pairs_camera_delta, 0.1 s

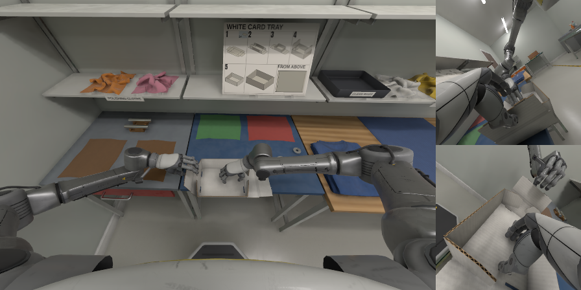R 73 182 748, -1 64 77, -100 -1 0, 59, tips 13 14 134, 25 88 136, 7 89 135, -11 89 132. L -125 125 654, 62 50 61, -79 40 47, 52, tips 13 -17 134, 25 -85 136, 7 -86 135, -11 -86 131. Base. Head 0 50. Camera 709, 0 -64 -77

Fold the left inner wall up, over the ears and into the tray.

R: position x=+2 y=+8 z=+8 rotation rx=-0.5 ry=+0.5 rz=-0.4 grip=-15 thumb thumb_x=+1 thumb_y=+7 thumb_z=+0 index index_x=+0 index_y=+2 index_z=+0 middle middle_x=+0 middle_y=-2 middle_z=+1 ring ring_x=+0 ring_y=+0 ring_z=+0 | L: position x=-35 y=+11 z=+22 rotation rx=-0.1 ry=-0.2 rz=+0.2 grip=-1 thumb thumb_x=+1 thumb_y=-1 thumb_z=-1 index index_x=+0 index_y=+0 index_z=-1 middle middle_x=+0 middle_y=+0 middle_z=+0 ring ring_x=+0 ring_y=-1 ring_z=+0 | base forward=+0 left=+0 turn_left=+0.0 | head pan=+0.1 tilt=+0.0
